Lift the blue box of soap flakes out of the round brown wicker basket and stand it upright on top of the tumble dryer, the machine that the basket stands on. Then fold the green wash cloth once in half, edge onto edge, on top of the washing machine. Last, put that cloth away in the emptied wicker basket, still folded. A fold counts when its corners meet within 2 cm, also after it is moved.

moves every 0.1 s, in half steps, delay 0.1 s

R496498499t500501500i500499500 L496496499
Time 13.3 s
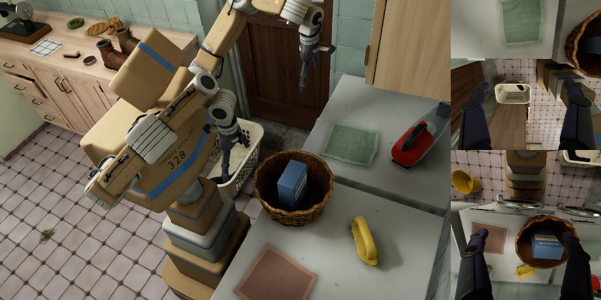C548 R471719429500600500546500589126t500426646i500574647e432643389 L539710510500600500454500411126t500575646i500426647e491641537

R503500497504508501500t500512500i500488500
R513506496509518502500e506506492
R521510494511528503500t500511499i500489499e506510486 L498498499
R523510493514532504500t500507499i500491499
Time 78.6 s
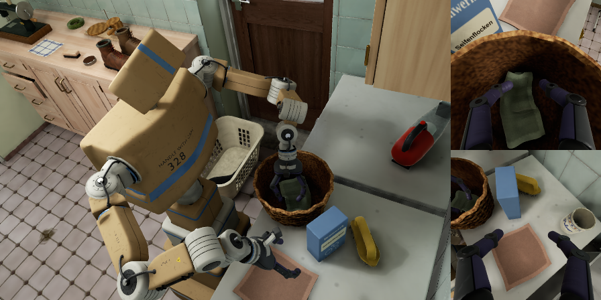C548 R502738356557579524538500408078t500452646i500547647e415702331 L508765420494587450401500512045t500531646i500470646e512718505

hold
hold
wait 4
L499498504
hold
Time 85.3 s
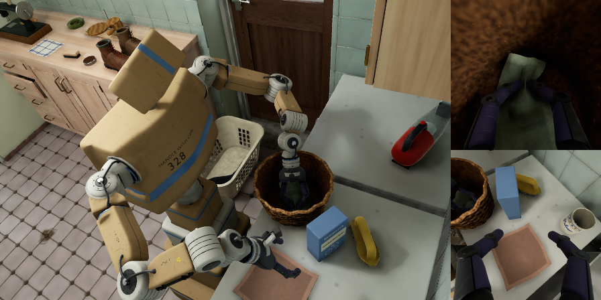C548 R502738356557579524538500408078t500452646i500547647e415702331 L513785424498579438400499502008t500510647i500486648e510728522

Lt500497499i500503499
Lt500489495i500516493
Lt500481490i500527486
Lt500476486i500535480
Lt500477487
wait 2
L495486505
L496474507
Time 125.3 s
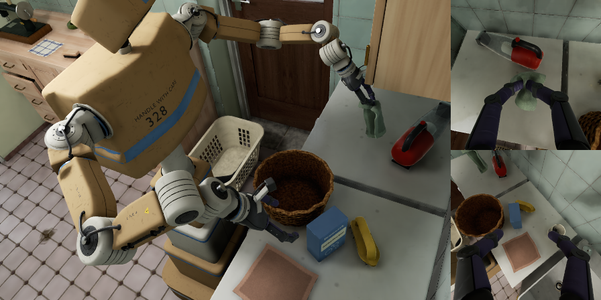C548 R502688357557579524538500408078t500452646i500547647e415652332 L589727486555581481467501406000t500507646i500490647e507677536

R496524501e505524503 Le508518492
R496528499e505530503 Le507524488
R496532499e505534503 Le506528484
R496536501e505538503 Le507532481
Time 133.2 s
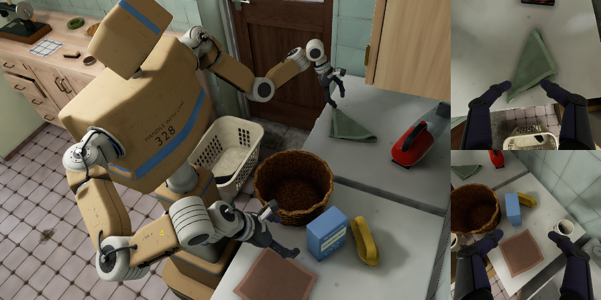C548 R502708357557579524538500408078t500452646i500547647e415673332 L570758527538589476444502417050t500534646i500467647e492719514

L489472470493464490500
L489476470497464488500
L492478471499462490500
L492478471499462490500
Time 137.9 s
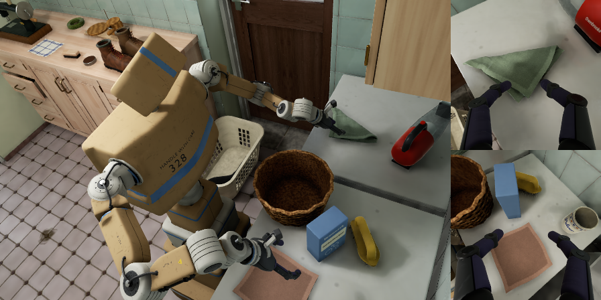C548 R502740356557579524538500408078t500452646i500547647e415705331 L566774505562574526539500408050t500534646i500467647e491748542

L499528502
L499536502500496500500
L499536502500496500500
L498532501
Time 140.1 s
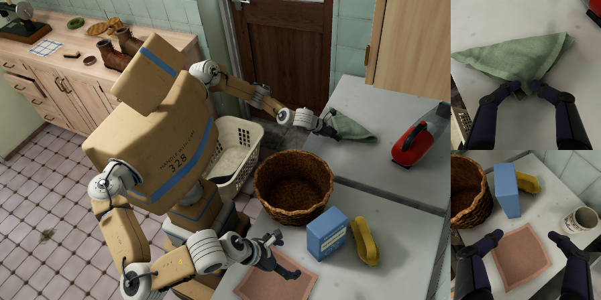C548 R502740356557579524538500408078t500452646i500547647e415705332 L566786506561575527541500409014t500515646i500484647e489751542

Lt500494500i500506500
Lt500494500i500506500
Lt500494499i500507499
Lt500493499i500507499
Lt500493499i500508499
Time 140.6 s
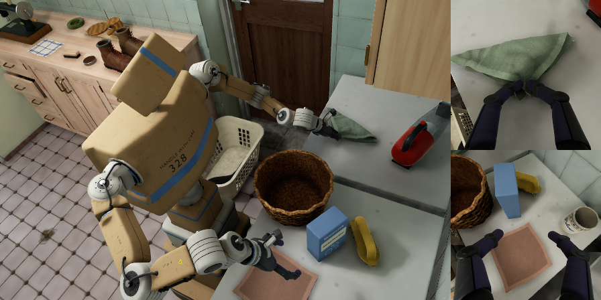C548 R502740356557579524538500408078t500452646i500547647e415705332 L566786506561575527541500409003t500508647i500489648e489751542

Lt500493497i500511496
Lt500484492i500524488
Lt500476486i500535479
Lt500474485i500536477
Li500536478
Lt500475486
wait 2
L501482502
L505468505
L511460509
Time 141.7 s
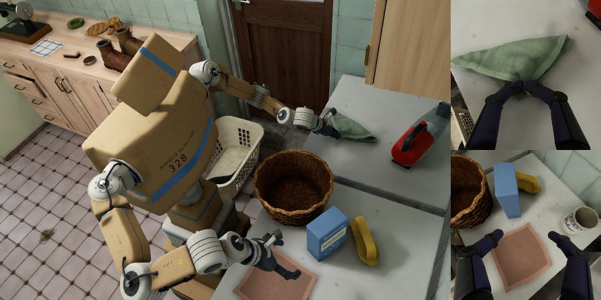C548 R502740356557579524538500408078t500452646i500547647e415705332 L566784506561575527541500409001t500507647i500490648e489750542

L515458510
L520458513
L520466513
L510478507
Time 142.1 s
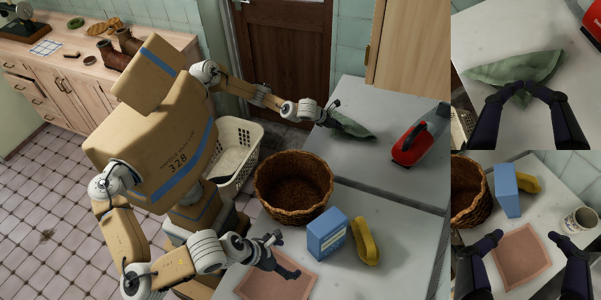C548 R502740356557579524538500408078t500452646i500547647e415705331 L570776508561575527541500409001t500507647i500490648e491749541

hold
L498496501
hold
hold
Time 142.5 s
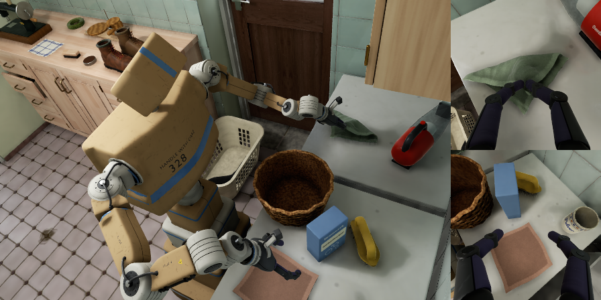C548 R502740356557579524538500408078t500452646i500547647e415705331 L571774509561575527541500409001t500507647i500490648e492749540

hold
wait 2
L513486509501500498500
L530474519
L541466528
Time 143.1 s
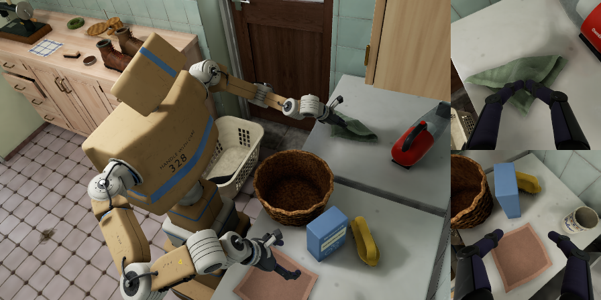C548 R502740356557579524538500408078t500452646i500547647e415705332 L573773510561574528541500409001t500507647i500490648e492749540

L546466531501500498500
L552472535502504493500
L552480537502508493500
L551488540502510493500
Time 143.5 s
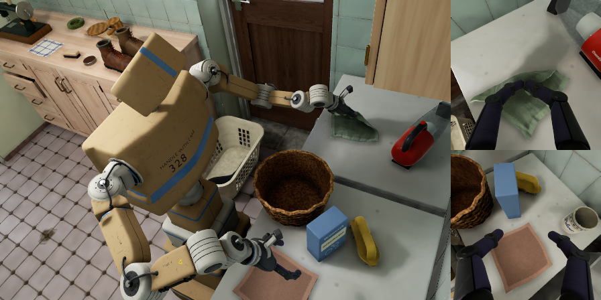C548 R502740356557579524538500408078t500452646i500547647e415705331 L584767517563572527539500408001t500507647i500490648e494748537

L553494539502510491500
L552504537504512491500
L553514535504512491500
L553522535504510491500
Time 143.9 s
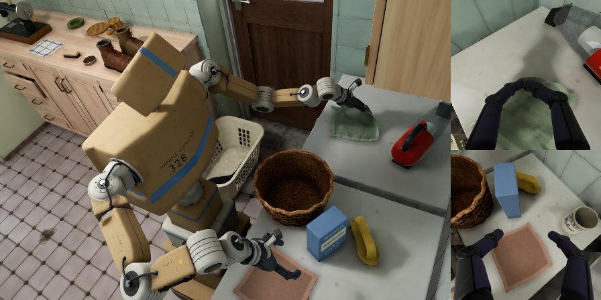C548 R502740356557579524538500408078t500452646i500547647e415705331 L596767524569569524532500405001t500507647i500490648e495749533

L551526533502510491500e512488492
L549528532502508493500
L548530530500506494500
L545534529501504496500
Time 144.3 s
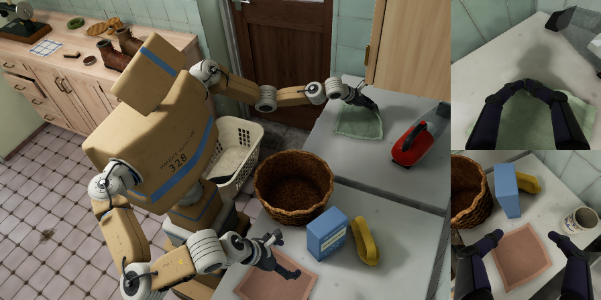C548 R502740356557579524538500408078t500452646i500547647e415705331 L607774531573565520527500404001t500507647i500490648e497747531

L545534527
L538528523
L526520518
L511508511
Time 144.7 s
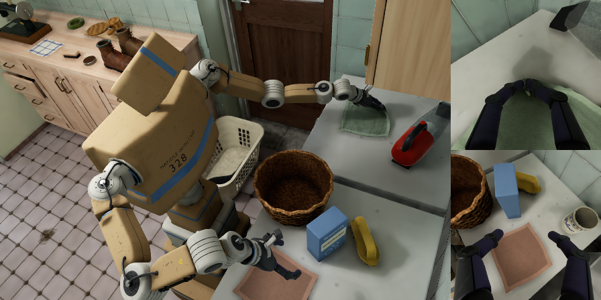C548 R502740356557579524538500408078t500452646i500547647e415705331 L617781536574565519525500403001t500507647i500490648e504739528

hold
hold
L494496500
hold
Lt500485491i500524486
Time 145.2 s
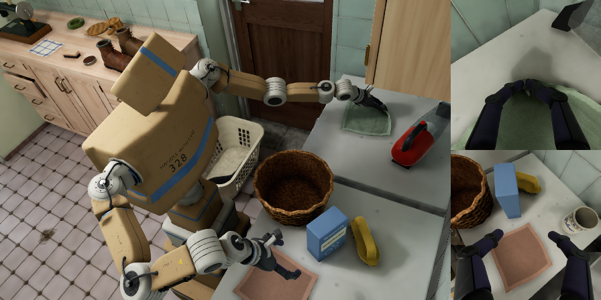C548 R502740356557579524538500408078t500452646i500547647e415705331 L618782537574564520525500403001t500507647i500490648e506736527

Lt500504497i500502495
Lt500517499i500486499
Lt500519499i500483499
Lt500517501i500482501
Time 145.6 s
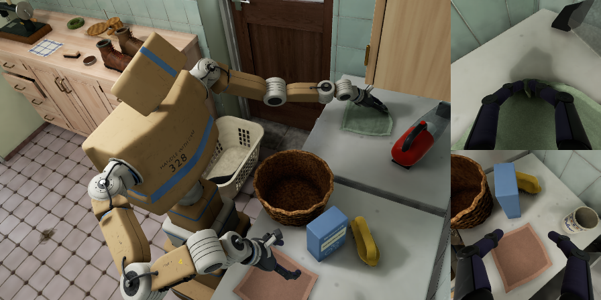C548 R502740356557579524538500408078t500452646i500547647e415705331 L618782537574564519525500403014t500516646i500486646e506736527

Lt500506500i500492500
hold
hold
Lt500499500
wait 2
L496494501
L503484503
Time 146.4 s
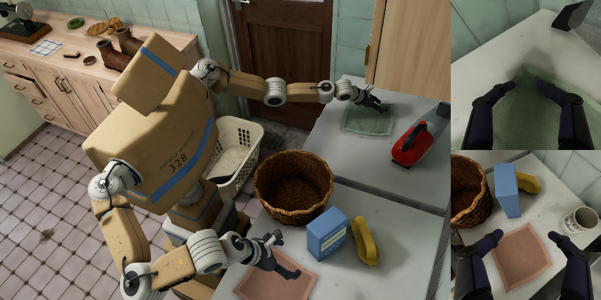C548 R502740356557579524538500408078t500452646i500547647e415705331 L618782537574564519525500403036t500526646i500474646e506736527

L508472506500502500500
L503456503498506501500
L491448498499508502500
L475442492499512504500
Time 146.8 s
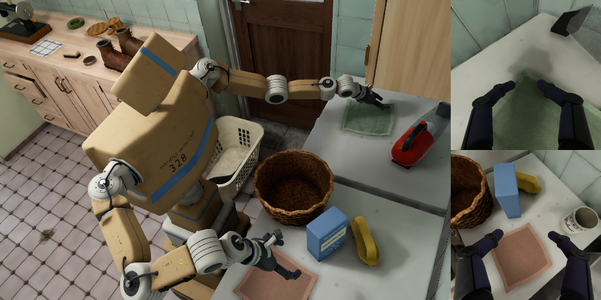C548 R502740356557579524538500408078t500452646i500547647e415705331 L620778538574565518524500403036t500526646i500474646e507733528

L465446487499516504500
L455454481500520506500
L452464476500524506500
L447470475500526506500e482524503
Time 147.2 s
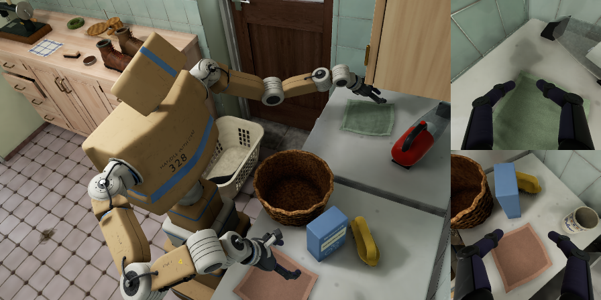C548 R502740356557579524538500408078t500452646i500547647e415705331 L614768535574567510513500401036t500526646i500474646e503739532

L447474475500528506500
L445476474500528508500
L446478472498528509500
L451478474498526507500
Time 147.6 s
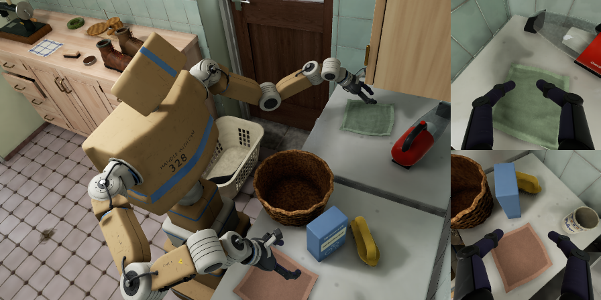C548 R502740357557579524538500408078t500452646i500547647e415705331 L603763530571570496494501400036t500526646i500474646e499745530

L459482478500524506500
L473488485
hold
L495496497
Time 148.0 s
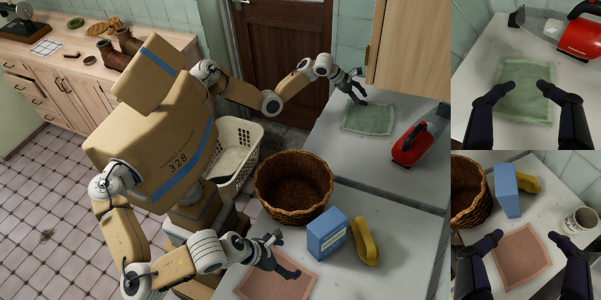C548 R502740356557579524538500408078t500452646i500547647e415705332 L595760526567573486479500402036t500526646i500474646e500745522

hold
L498500499500502500500
L495516491500508500500
L495534483500512500500
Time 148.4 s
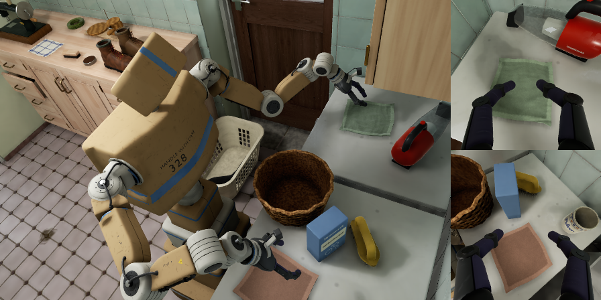C548 R502740356557579524538500408078t500452646i500547647e415705331 L595760525567573485478500402036t500526646i500474646e500745521

L493550477500516500500
L495558474500518500500
L495560474500518500500
L495558474499518498500
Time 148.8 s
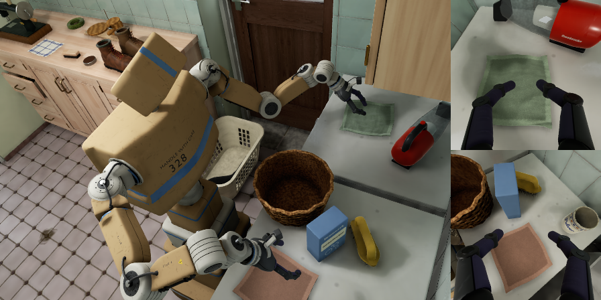C548 R502740356557579524538500408078t500452646i500547647e415705331 L594770521565573479468500405036t500526646i500474646e497747522

L494558479500514500500
L496554485500508500500
L495544491500504500500
L496528495
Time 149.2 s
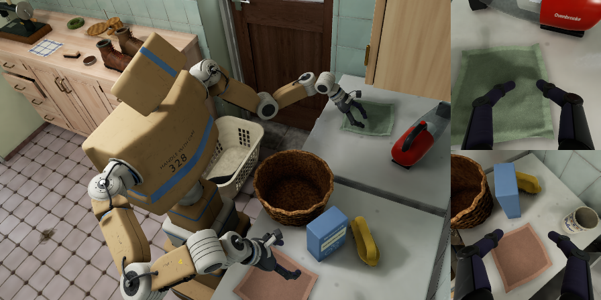C548 R502740356557579524538500408078t500452646i500547647e415705331 L594783516562573473459500409036t500526646i500474646e495750525

L495512497
L496502499i500501500
Lt500496499i500506499
Lt500493498i500511497
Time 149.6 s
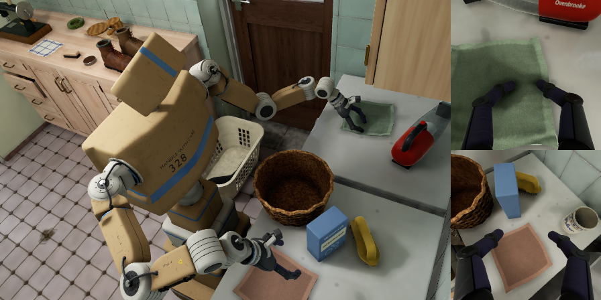C548 R502740356557579524538500408078t500452646i500547647e415705331 L594787515562573472458500409035t500526646i500474646e493751525

L498498499t500492498i500511497
L492498492t500495499i500507498
L485496485t500499501i500502501
L479496477i500499501
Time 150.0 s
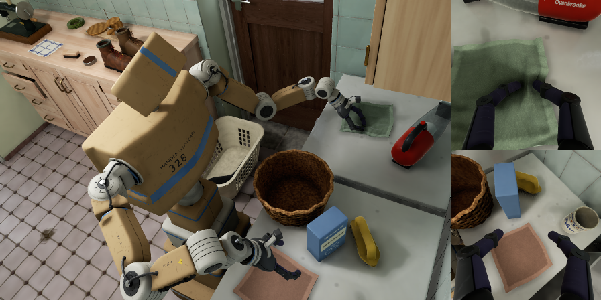C548 R502740356557579524538500408078t500452646i500547647e415705332 L593787515562573472458500409018t500519644i500484644e493752525

L473498470i500498502
L471498464e479518485
L468498461e477518486
L468498461i500499501
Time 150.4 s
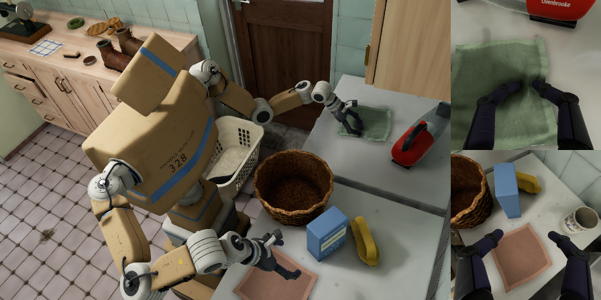C548 R502740356557579524538500408078t500452646i500547647e415705332 L589787509562573472459501409020t500519645i500482645e489755522

L468498461
L468498461t500501501
L468498461
L468498461
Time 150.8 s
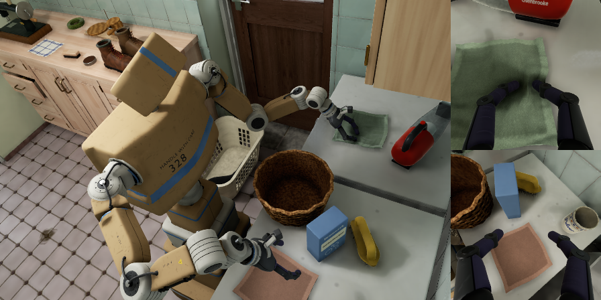C548 R502740356557579524538500408078t500452646i500547647e415705332 L583787501562573472459501409022t500519645i500481646e484759517

L468500461
L469498463
L469498465
L469500465
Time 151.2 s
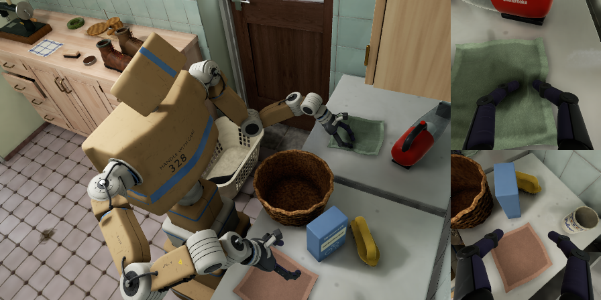C548 R502740356557579524538500408078t500452646i500547647e415705332 L577787493562573472459501409022t500519646i500481646e478762514

L472500466
L475498472
L482500480
L491500490
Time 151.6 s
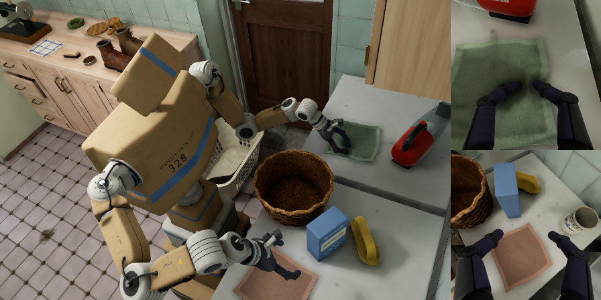C548 R502740356557579524538500408078t500452646i500547647e415705332 L571787486562573472459501409022t500519646i500481646e473764512

hold
hold
hold
L499482502t500497499i500505498
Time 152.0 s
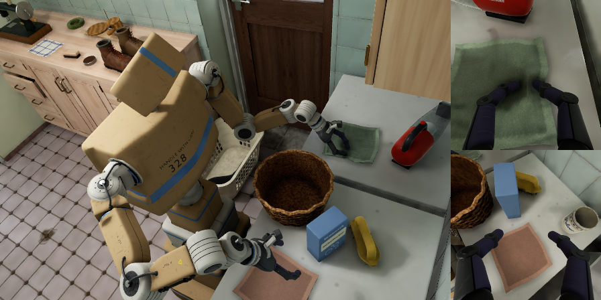C548 R502740356557579524538500408078t500452646i500547647e415705332 L570787485562573472459500409022t500519646i500481646e472764512

L500466508t500492497i500512496
L511456526t500488495i500518493
L523460545500498500500t500490497i500514495
L529470558t500506503i500492504
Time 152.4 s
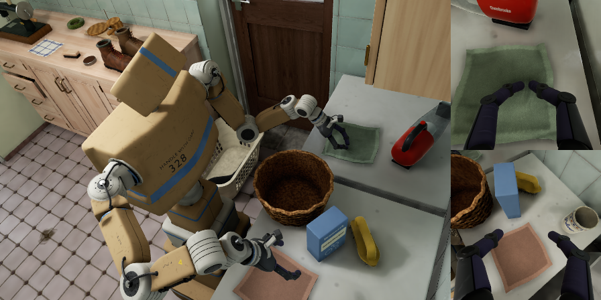C548 R502741356557579524538500408078t500452646i500547647e415705332 L572781488562573472459500409000t500510642i500493642e475763507

L520486542
L507494519
hold
Li500498500
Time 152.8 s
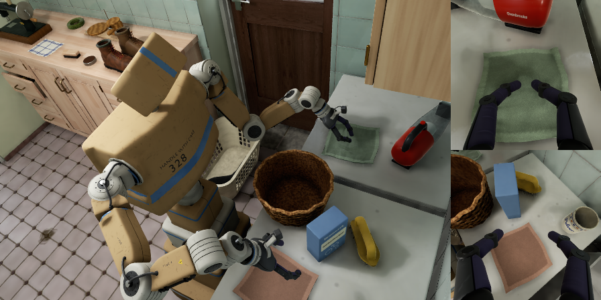C548 R502740356557579524538500408078t500452646i500547647e415705331 L576779495562573472459500409018t500518646i500484647e480759505

hold
L504496515
L515498537500498500500
L524498556
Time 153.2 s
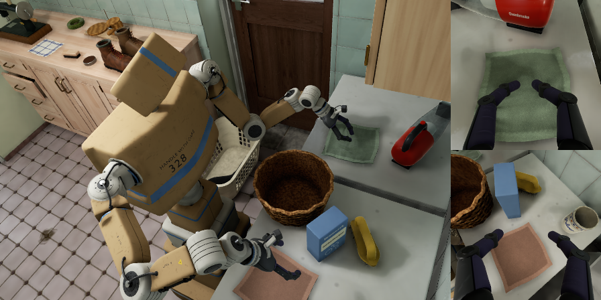C548 R502740356557579524538500408078t500452646i500547647e415705331 L577779497562573473459500409019t500518646i500482647e481759505

L527498565500498500500
L528500569500496500500
L527504567
L523510560
